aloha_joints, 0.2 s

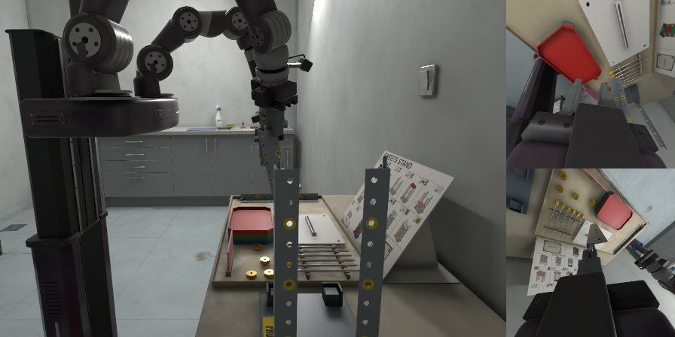R joints 3 17 27 107 51 36 90, 421 -107 374, 8 45 -89, -69 67 27, 2. L joints 20 41 32 89 39 32 -7, 420 240 234, -1 -36 -93, 74 -63 23, 34. Torso joints 932. Base. Camera 371 -900 444, -1 98 -20, 100 0 -1
[0.345, 0.713, 0.553, 1.557, 0.672, 0.563, -0.129, 0.36, 0.058, 0.298, 0.478, 1.873, 0.885, 0.624, 1.573, 0.02, 0.932, 0.000, 0.000, 0.000]

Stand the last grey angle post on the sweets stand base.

[0.418, 0.765, 0.540, 1.541, 0.680, 0.476, -0.333, 0.36, 0.070, 0.293, 0.474, 1.830, 0.773, 0.624, 1.387, 0.00, 0.932, 0.000, 0.000, 0.000]
